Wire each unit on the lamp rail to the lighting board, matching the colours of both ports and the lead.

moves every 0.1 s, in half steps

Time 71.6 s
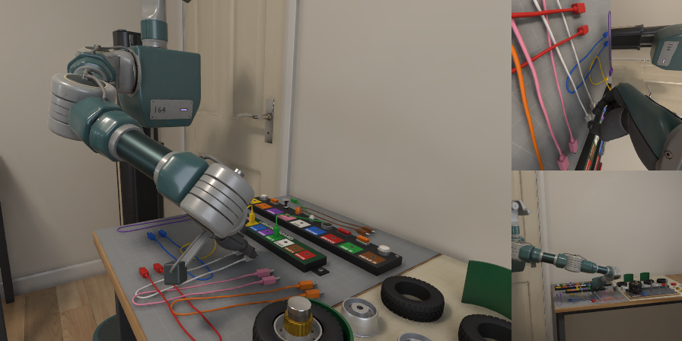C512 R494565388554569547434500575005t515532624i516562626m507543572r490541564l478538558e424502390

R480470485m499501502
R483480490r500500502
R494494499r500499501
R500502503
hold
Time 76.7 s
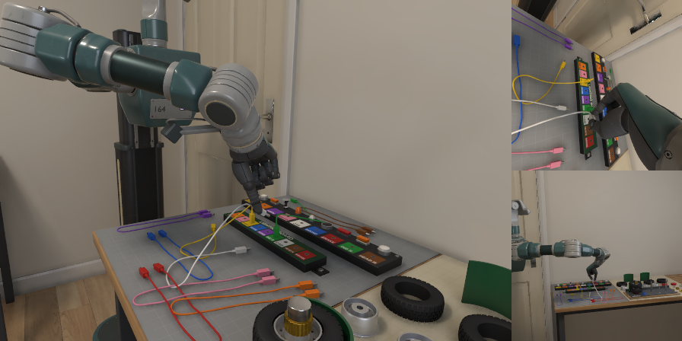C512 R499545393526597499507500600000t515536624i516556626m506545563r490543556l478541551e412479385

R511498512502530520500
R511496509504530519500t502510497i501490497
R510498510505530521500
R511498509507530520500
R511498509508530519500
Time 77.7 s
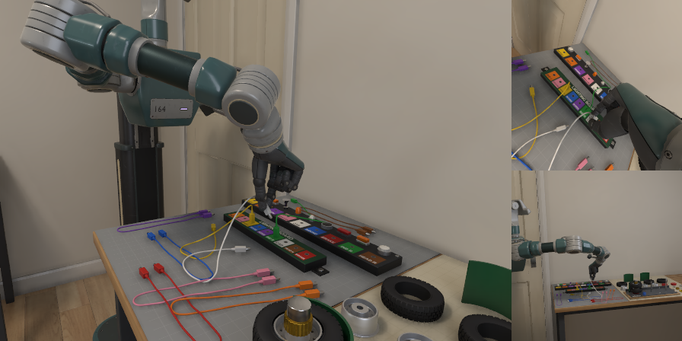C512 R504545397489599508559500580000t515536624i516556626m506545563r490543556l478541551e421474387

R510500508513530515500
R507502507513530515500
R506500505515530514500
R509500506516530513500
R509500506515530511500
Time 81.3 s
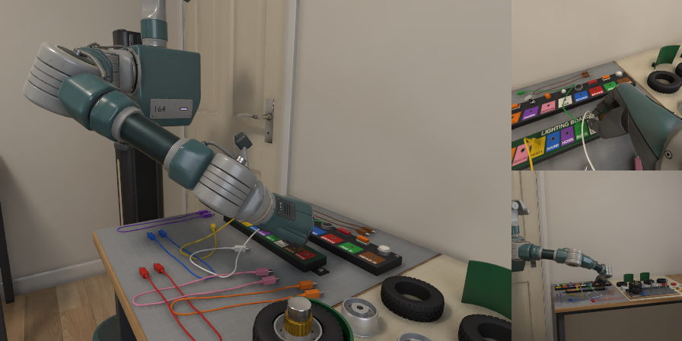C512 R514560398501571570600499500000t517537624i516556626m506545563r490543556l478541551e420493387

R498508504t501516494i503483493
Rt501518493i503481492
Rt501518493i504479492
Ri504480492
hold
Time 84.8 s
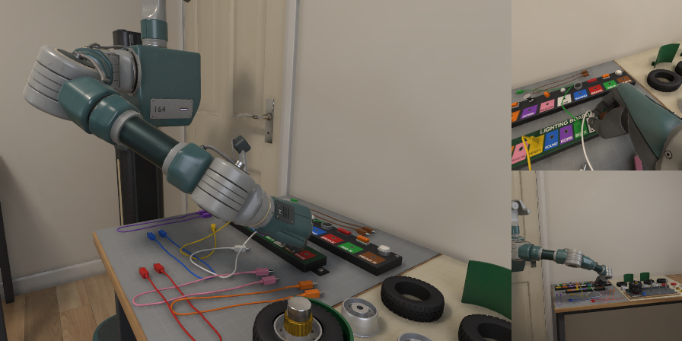C512 R514561398501571570600498500000t517539623i516557626m506545563r490543556l478541551e420494387

hold
R495506506
R500498503500500500500
hold
hold
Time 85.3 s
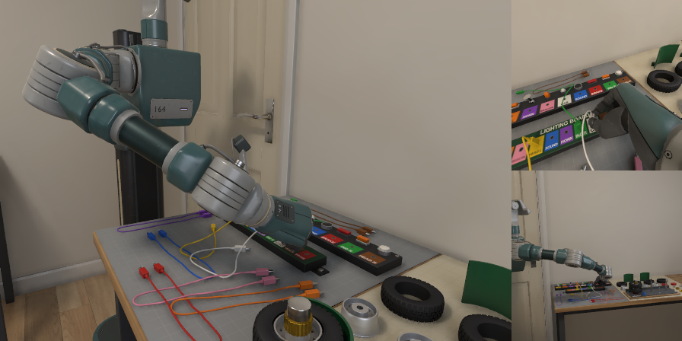C512 R514561398502571570600498500000t516538623i516556626m506545563r490543556l478541551e419494387

hold
Rt503527488i506470485
Rt501512496i502487495
Rt500499500i500501500
hold
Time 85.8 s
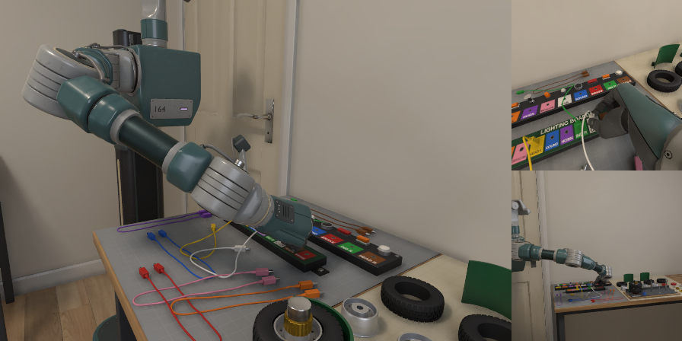C512 R514561398501571570600498500000t516537624i516558626m506545563r490543556l478541551e419493387

Rt500498500i500501500
Rt500498500i500501500
Rt500497500i499503500
Ri499503499
Rt500499500m500500502r500499501l500499501
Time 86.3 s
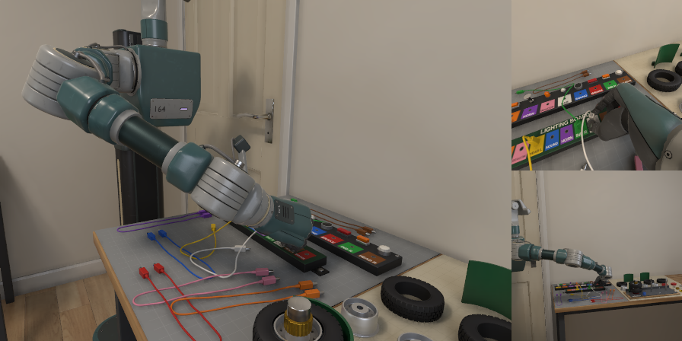C512 R514561398501571570600498500004t516534624i515561626m506545563r490543556l478541551e419494387

Rt499500500m500501504r500499502l501498503
Rt499500500i500499500m500500505r500498506l501498505
R499498506i500499500m500498507r500499504
R497494507498500501500t499499501m500498506r500497504
R497488507i500499500r500498503l500500502
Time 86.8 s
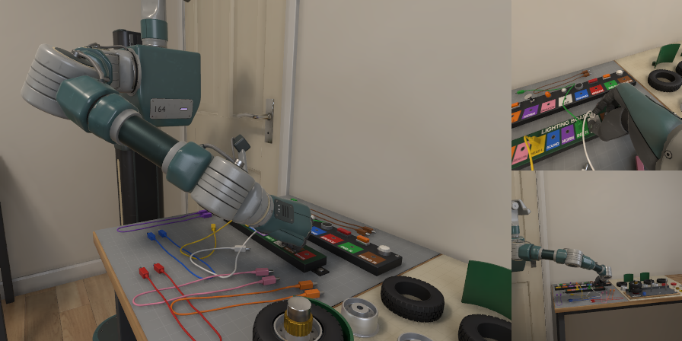C512 R513561398501571570600499500004t515533624i515562626m506543571r490540561l479539556e419493387

R500484507m500500502r500499503
R502484506m500500502l500500502
R503488505
R502492503r500501501l500500502
Rr500501501
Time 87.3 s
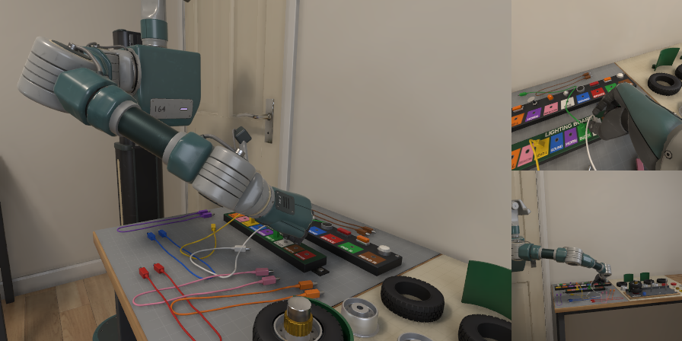C512 R514558399501572570600499500004t515532625i515561626m506543574r490539565l478539559e418491386

Rr500501501
Rr500500501
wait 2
Rt500506500i501495500
Ri501494500
Rt500507500i501494500
Rt500506499i500494499
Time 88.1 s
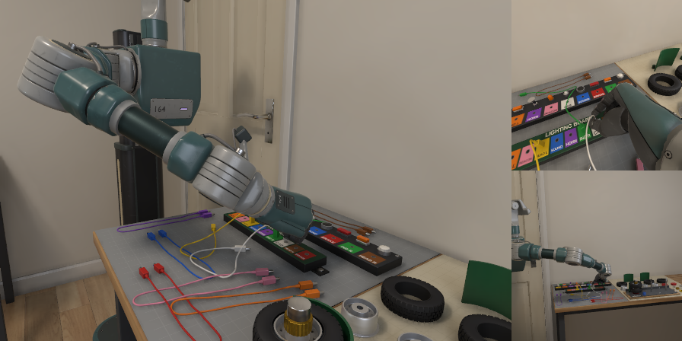C512 R514557399501572570600499500000t515538625i516556626m506543574r490540566l478539560e418491386

R500500503
R498504501501498502500t500508498i501492498m500500498r500501498l501500498
R498508501m500500497r500500497
R500512500t501508497i502491497m500500497r500500497l501500497
R498516501498500501500t501510497i502490497m500500497r500500497
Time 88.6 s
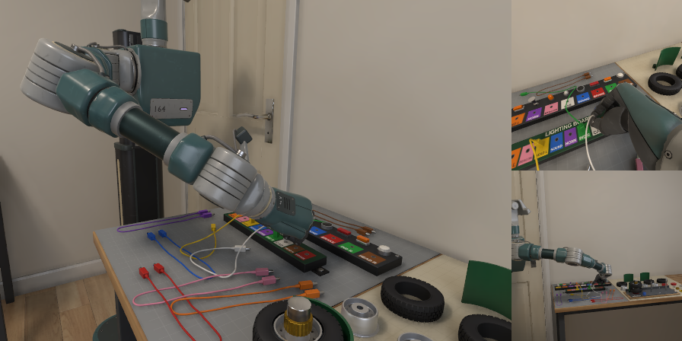C512 R514558399500571570600499500000t515540625i516554626m506543571r490540564l479539558e419491387

R497518502t500511496i501490496m500500497r500500497l500500498
R496520501t499512496i501489496m500500497r500500497l500500498
Rt499513496i501488496m500500497r500500497l501501498
Ri502488496m500500497r500500497l501501498
R495520503m500500497l500501498
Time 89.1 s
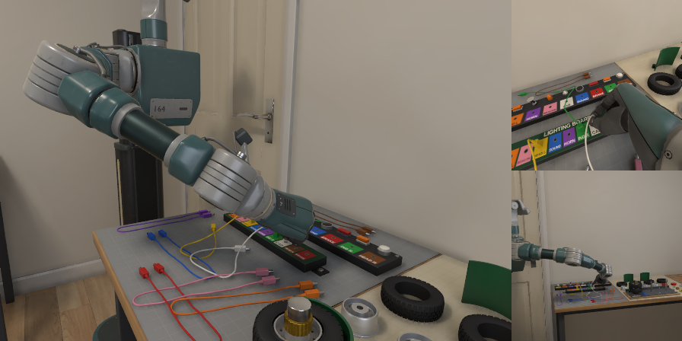C512 R514558398501571570600499500000t517540625i516553626m506543567r490540559l479540554e420492387

hold
Rm500501498r499501499l500501498
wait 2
R492522506m500501499r500501499l500501499
R491526504
R490532502
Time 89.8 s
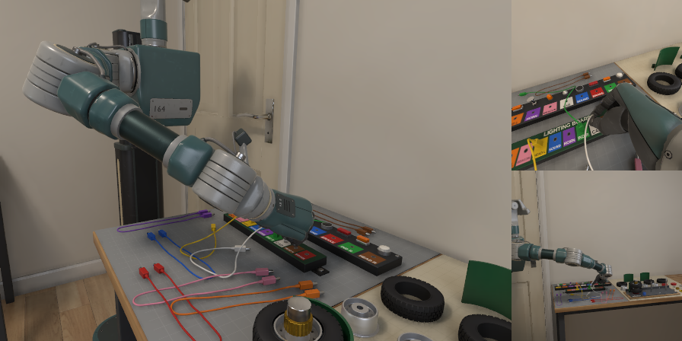C512 R514558398501571571600499500000t518540625i517553626m506545563r490542556l478542551e420492387

R491536501r500502499
R491536504
hold
R490534507
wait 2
R489536508
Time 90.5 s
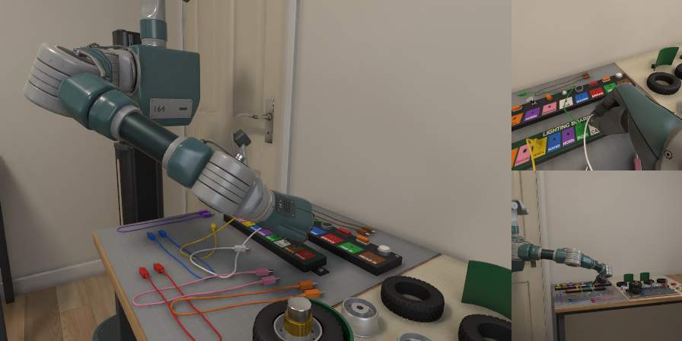C512 R514558398501571571600498500000t518540625i517553626m506545563r490543556l478542551e420493387

R487540509
R487542506
R490538502
R488536501
hold
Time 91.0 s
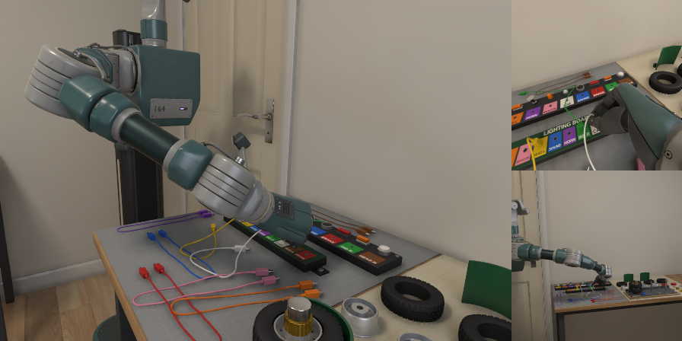C512 R514560399501571571600498500000t519540625i517553626m506545563r490543556l478542551e420494387

hold
R495514503
R498496504
R500494503
hold
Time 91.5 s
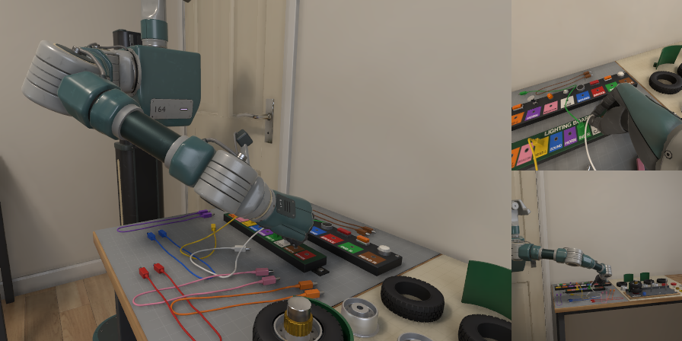C512 R514559399500571570600500501000t517540625i517553626m506545563r490543556l478542551e419492387

hold
Rt500511496i502489496m500500501r500500501l500500501
R498498501t499503498i500497498m500499505r500499502l501499504
Rt499494499i499506499m500498510r500498505l501498506
Rt499491500i498509500m500500508r500498508l501498506
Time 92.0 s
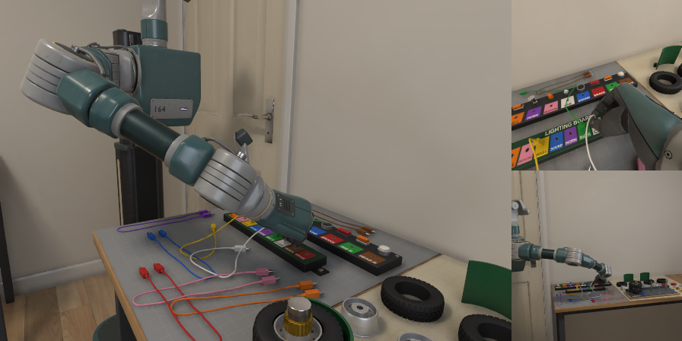C512 R514559399500571570600500500000t515538624i516556625m506543570r490541560l479540555e419491387

Rt500491500i499509500m500500506l500499502
Rt500495500i499505500r500499505l500500502
Ri500501500r500500502l500500502
Rr500500501
hold
Rl500499501
R500494497
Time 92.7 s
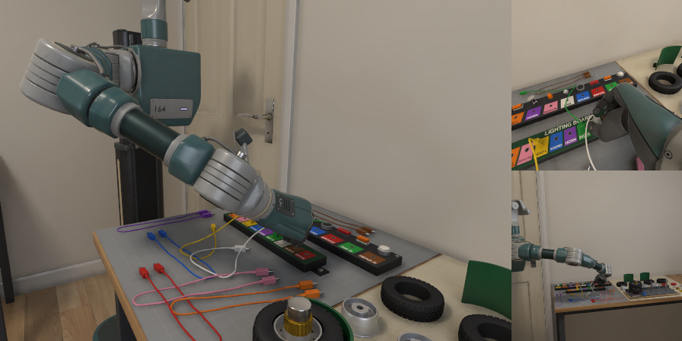C512 R514559399500571570600500500007t515531624i515562626m506544574r490540566l478539560e419491387

R500484486
R500474476497498500500
R499470471494494499500
R500466476487488499500
R502466482480482499500
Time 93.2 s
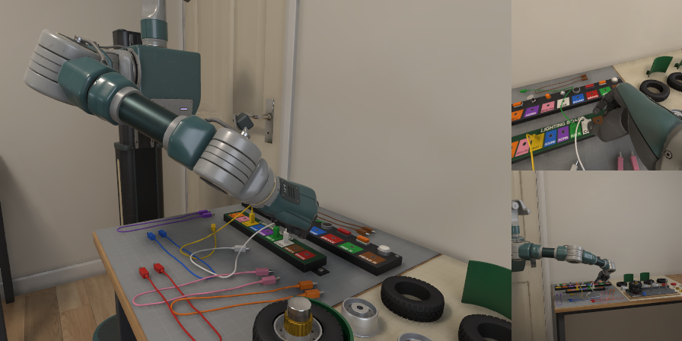C512 R514552392496576565600499507007t515531624i515562626m506544574r490540566l478539560e421488387

R499468491473476500500
R495470503470474496500
R490474510471474494500
R485480510471474494500
R484486512473474492500
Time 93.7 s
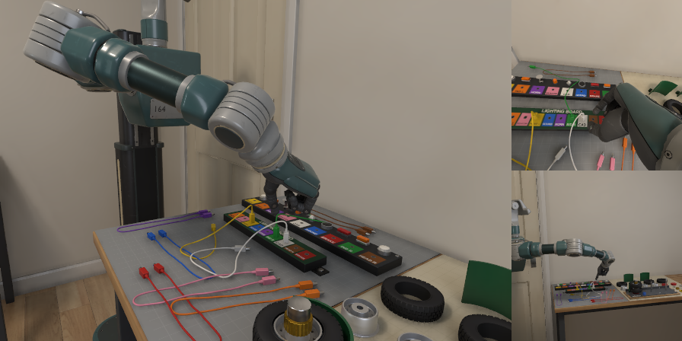C512 R511546391487591541595500530007t515531624i515562626m506544574r490540566l478539560e422478387

R480492514474474491500
R478498513474474491500
R478498513473474490500
R476498514475474488500
R476496514475474486500
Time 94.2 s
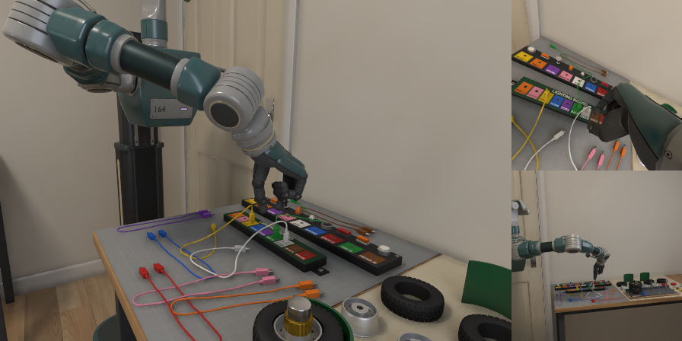C512 R505545393490598515585500553007t515531624i515562626m506544574r490540566l478539560e416472386

R476498512477474484500
R476498512477474484500
R475500513479474483500
R475500513479474481500
R476500512479474481500
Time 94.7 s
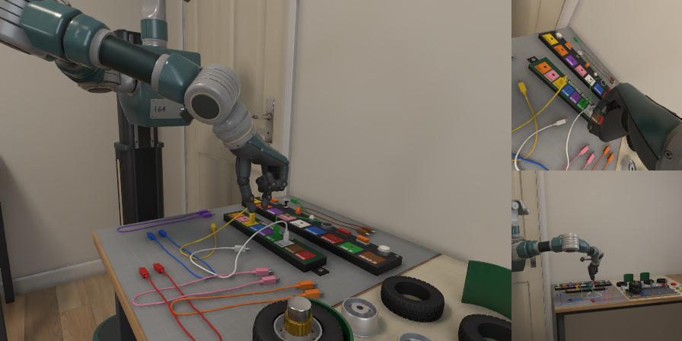C512 R499545395506600494570500572007t515531624i515562626m506544574r490540566l478539560e406469384

R475500510481474479500
R474500511482474478500
R474502511482474478500
R475500510484476477500
R474502508484476477500
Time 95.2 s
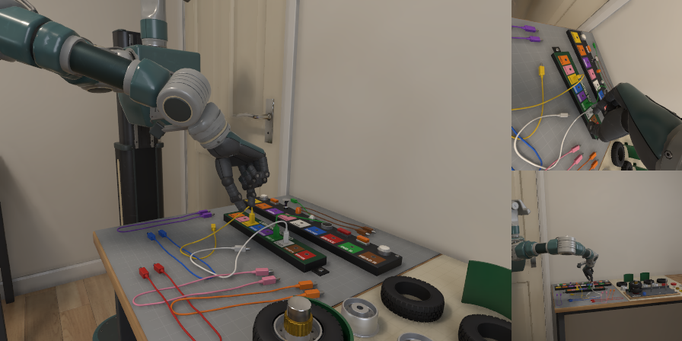C512 R493545396530594482551500586007t515531624i515562626m506544574r490540566l478539560e394472383

R472502510486474476500
R472502510488474476500
R473506507490474475500
R475514506489474474500
R475530506490474472500
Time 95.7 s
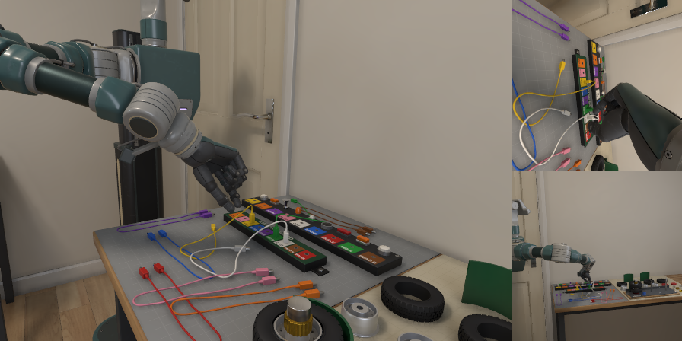C512 R487547398556581483529501596007t515531624i515562626m506544574r490540566l478539560e380480384

R477546506493474473500
R482558503493474473500
R487562502495474472500
R491552501496476473500
R494536502496482481500
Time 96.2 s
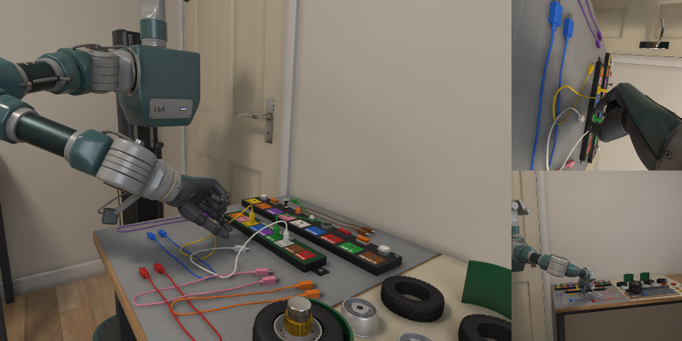C512 R484561398576564495507500600007t515531624i515562626m506544574r490540566l478539560e373497386

R497518502498488487500
R500506503
hold
hold
hold
R513504501498498501500
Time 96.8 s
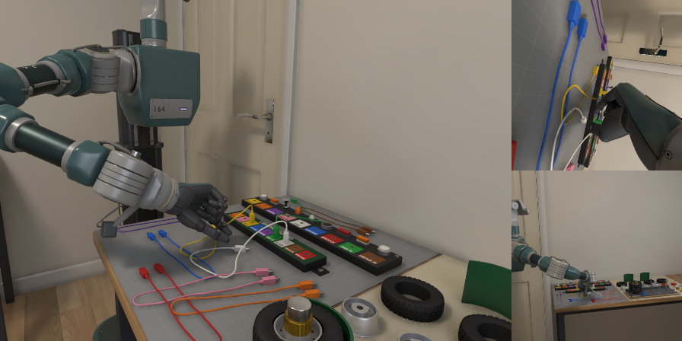C512 R484562399579561498503500600007t515531624i515562626m506544574r490540566l478539560e373500387

R524510500500498503500
R526514502
R518516502
R510516503
R504514502
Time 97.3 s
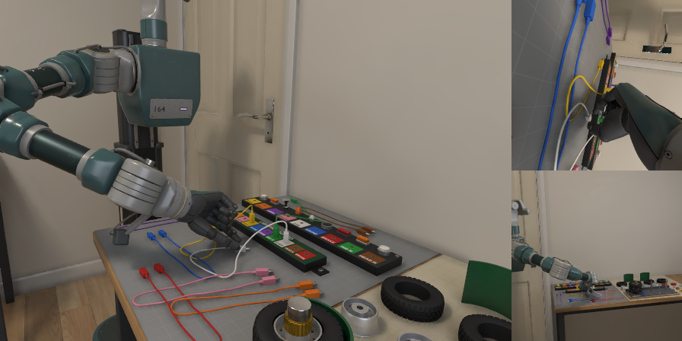C512 R489566398578562498502500600007t515531624i515562626m506544574r490540566l478539560e379502386

R502510503
R501508502
hold
hold
hold
Rt500504500i501494500
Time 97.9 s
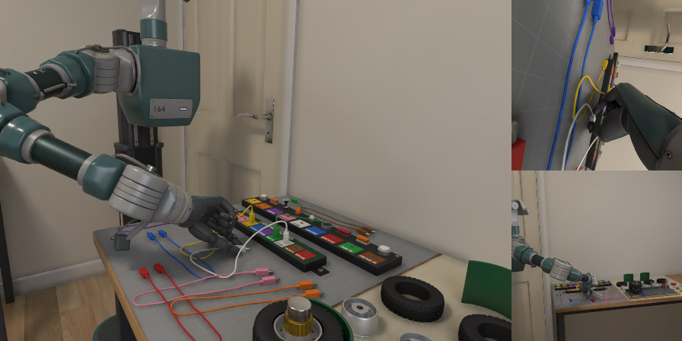C512 R489568398578562498502500600007t515531624i515562626m506544574r490540566l478539560e380503386

R500500503
Rt500504500i501493499
Rt500504500i501493499
Rt500504500
Rt500504499i501494498l501500499
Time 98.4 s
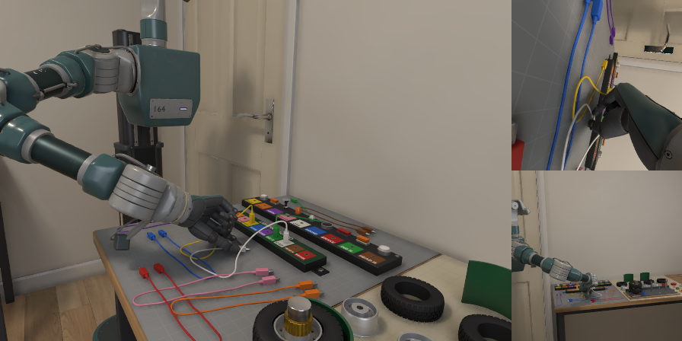C512 R489568398579562498502500600000t515535625i516557626m506544574r490540566l478539560e380503387

R501502502t501509497i502489496m500500497r500500497l501500498
Rt501510497i502488496l501500497
Rm500500497r500500497
Rm500500497r500500497l501500497
Rm500500497r500500497
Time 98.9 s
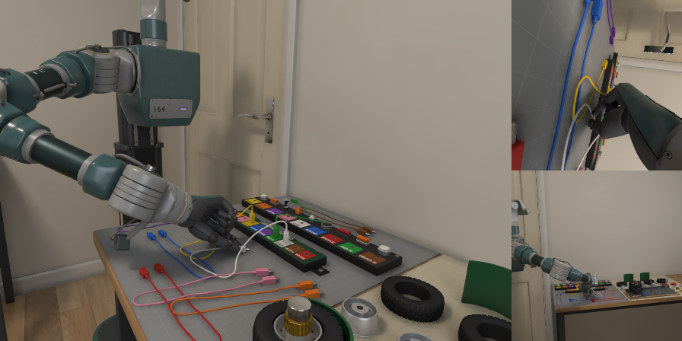C512 R489568398579562498502500600000t515536624i516556626m506544570r490540562l480539556e380503387

Rm500500497r500500497l500500498
Rm500500497r500500497l500500498
hold
Rm500500497r499501498l500501498
hold
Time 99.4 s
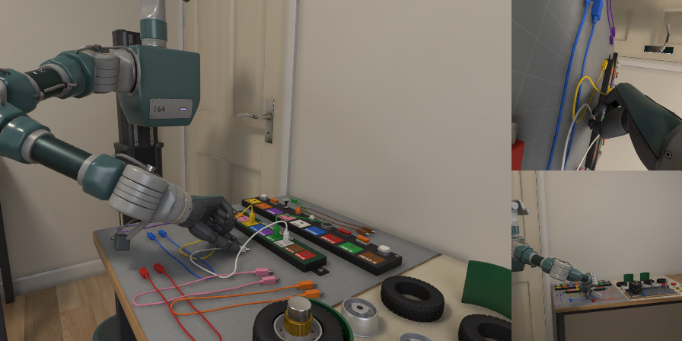C512 R489568398579562498502500600000t515536624i516556626m506544566r490540558l479539553e380503387

Rm500500497r500501498
hold
Rm500501498r500501499l500501499
R501490502t501514495i503484494m500501500r499502500
R501468502t502518493i504480492e497478495
R502444503500494503500t502516494i503482493r500501499l500501500
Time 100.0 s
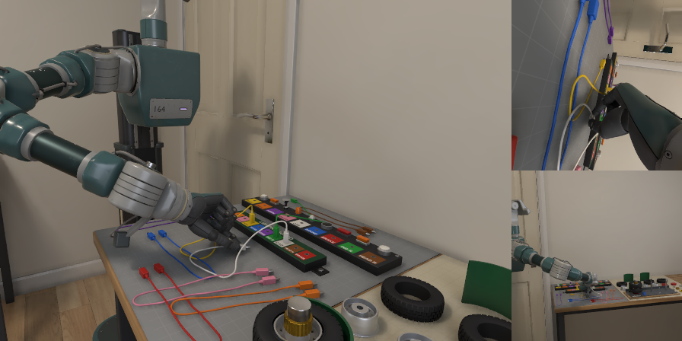C512 R489566398578562498502500600000t515537624i519556626m507545563r490543557l478541551e380501386

R505432504499486508500t501510497i499488496m500500499
R507432503498478514500t502508498i497490496
R512434504498472518500
R517444507499468520500i502488496
R521456509497468520500i502490497
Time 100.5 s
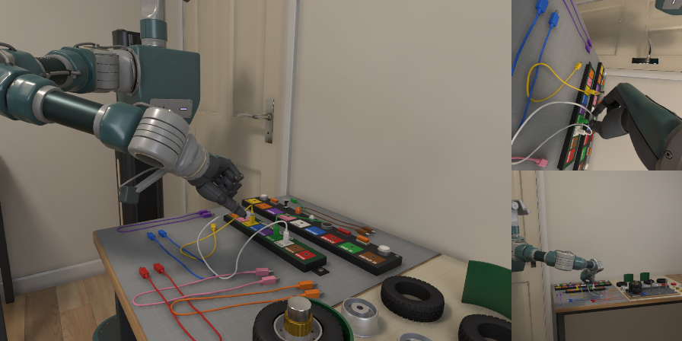C512 R491549399569572513481500598000t514535625i516555626m507545562r490543556l478542551e389491383

R522472511495468521500t501510497
R522486511494468519500m500500501
R524494513494468519500
R524496513491468519500t501510497
R525496514488468518500
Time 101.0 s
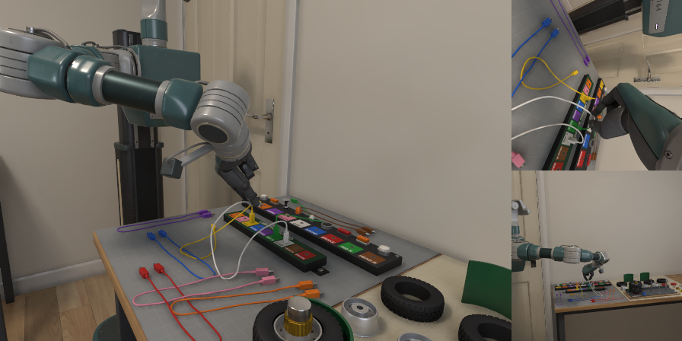C512 R496545401551582526455500589000t513536624i517556626m507545563r490543556l478542551e411486384

R525498514488470518500
R525498514489470515500
R523498516489468515500
R523496516486468515500t500510497
R524496517483468514500
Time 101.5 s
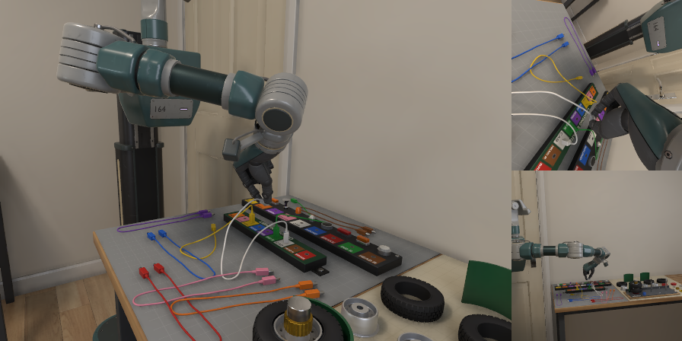C512 R502545405527592528429500570000t513536624i517556626m507545563r490543556l478542551e432483391

R524498517483470514500
R524500517485470513500
R521498517484468512500
R523498518482468510500
R523498518481468508500
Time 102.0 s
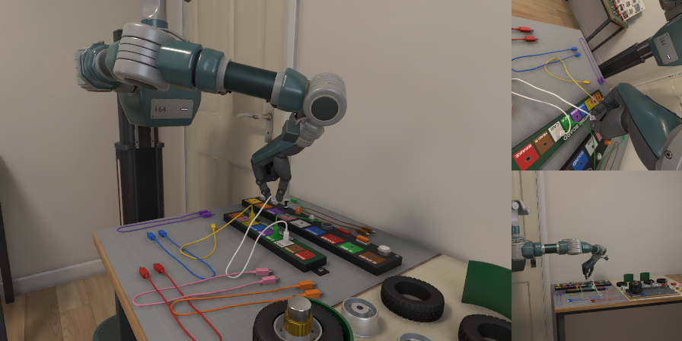C512 R508545408509598520412499547000t511536624i517556626m507545563r490543556l478542551e450481403

R521498519481468508500
R520498518481468508500
R520498518480470507500e540508543
R521500519479470505500e532512539
R519500521481468504500
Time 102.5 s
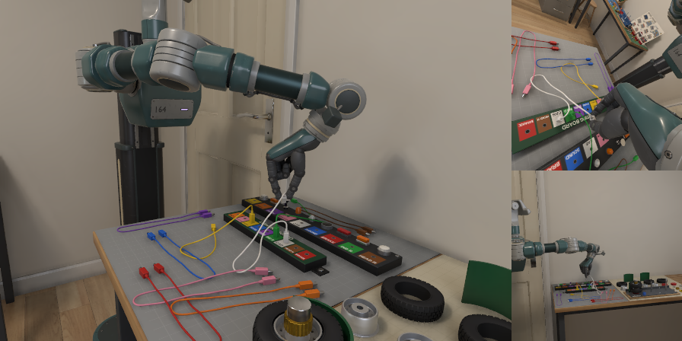C512 R513545412500600503402499519000t511536624i517556626m507545563r490543556l478542551e461481414

R518500519480468502500
R517500517478468501500e518500526
R517500517480468499500e515504521
R517500520480468499500e514506520
R515498518479470498500e510504515
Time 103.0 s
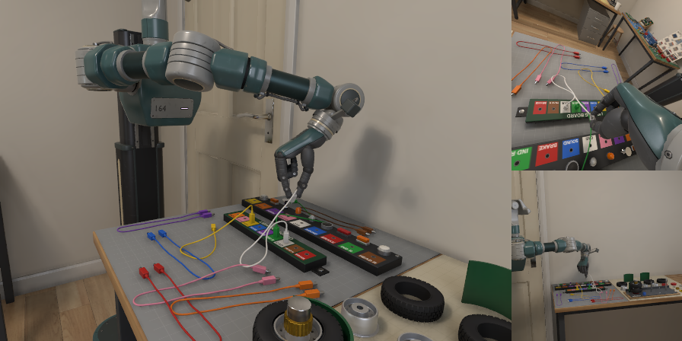C512 R518545416501599485401499489000t511536624i517556626m507545563r490543556l478542551e465481421

R515500518480470497500e508506511
R517500517480468497500e506508508
R514502517481468494500
R514500517481468494500
R515500514481470491500
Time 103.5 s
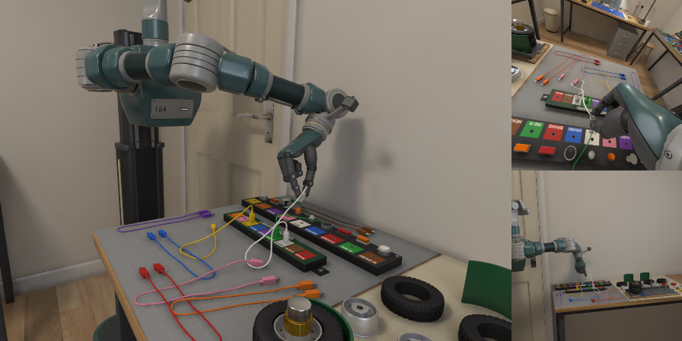C512 R523545419512594469408499461000t511536624i517556626m507545563r490543556l478542551e466480423

R514502517481470491500
R513504515483468490500
R512510514483468490500
R511518512485468489500
R507522510485468486500
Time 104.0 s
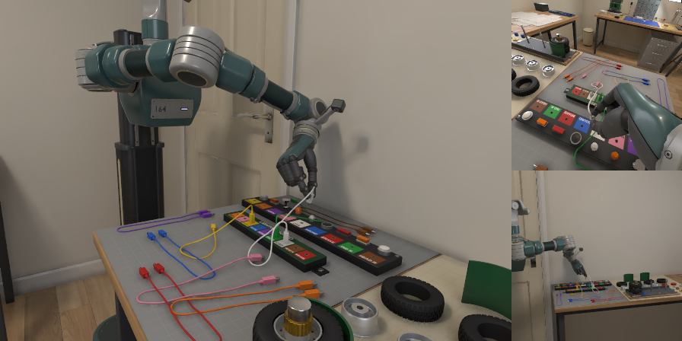C512 R528548422531587461423498436000t511536624i517556626m507545563r490543556l478542551e467478423

R502522506485470486500
R499518506488474486500
R498510504490478490500
R498504501494486495500
R498502501
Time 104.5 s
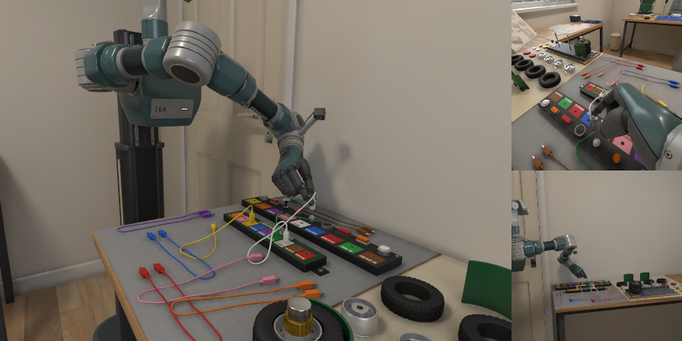C512 R529551423548579461439498421000t511536624i517556626m507545563r490543556l478542551e465477420

hold
hold
Re466616458
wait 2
R485496513504500499500t502508498e490508485
R474496526507500500500i501491497r500500501e483518475
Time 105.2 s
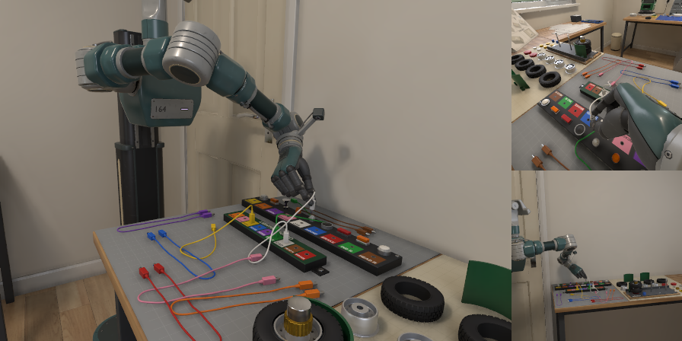C512 R528551424548579462439499420000t511536624i517556626m507545563r490543556l478542551e464477419

R474502523507500500500t502507498m500499501l501500501
R485508513504500499500i501492497e492528486
R493512507m500500502r500499501l501499501
R500512503m500500502r500499501l500499501
R501516502t502507498i501493498r500499501e494532495
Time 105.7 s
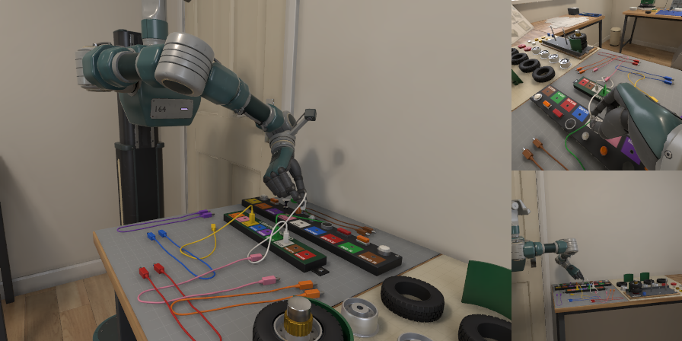C512 R524553427548580466440502420000t512536624i517556626m507545565r490542558l479541552e462483416

R498520501l500500501e493538493
R497522500m500500501r500500501e496536498
R498516501e497530500
R498510501e496520498
R497506500e495518496
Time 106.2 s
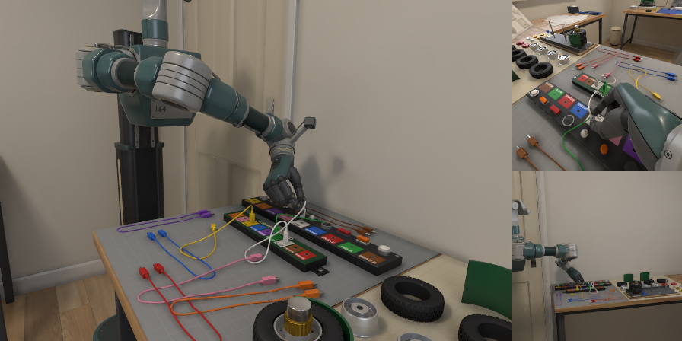C512 R524558427548580466440502420000t512536624i517556626m507544567r490542559l478541553e461491415

R498500497e494516495
R497500495e489518491
Re490516492
hold
R498502501e493520497
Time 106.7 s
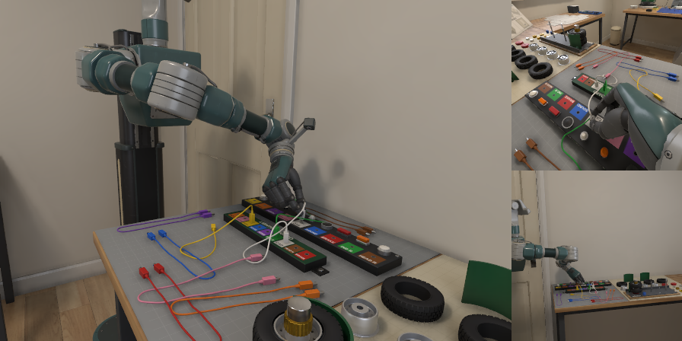C512 R524559426549580466440502420000t512536624i517556626m507544567r490542559l478541553e459495414

R498504501e493522497
R498506501e494520499
R500508503e496520501
R501510502t501508498i501491497e493522500
R500510503t501509497i501490496m500500499r500500499l500500499e493522500
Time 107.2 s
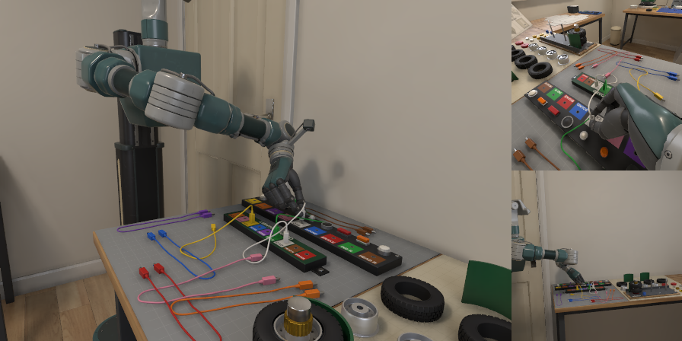C512 R524559426549580465440502420000t513535624i517555626m507544567r490542559l478541553e457500413

Rt501511497i501489496m500500498r499501498e497518502
Rt501513496m500500497l500501498
R500508500i501489496r500501498e496514501
Re494512499
Rm500501499
